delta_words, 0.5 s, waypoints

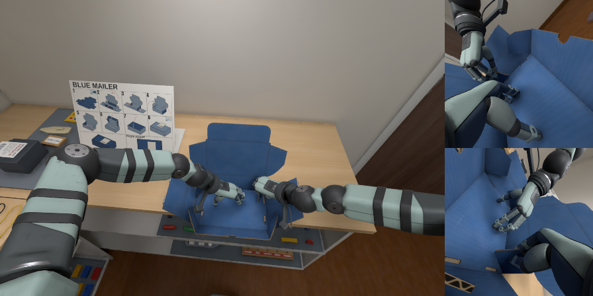R 133 639 357, 2 93 36, -83 -18 53, 0, tips 10 33 104, 18 41 105, 5 45 104, -10 47 102. L 19 678 335, 1 100 0, -100 1 -9, 78, tips 13 4 104, 17 -85 106, 4 -87 104, -10 -80 102. Base. Head 6 49. Camera 1512, 0 75 66, 100 0 0

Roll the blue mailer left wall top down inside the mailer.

R left 10 down 11 tipaway 1 cw 11 tipleft 5t511529483i497480489m500492496r501492496 L left 4 up 19 near 1 tipnear 1 ccw 1 tipleft 1 close 37t501468499i500514503m500511501r500499500 B500500500
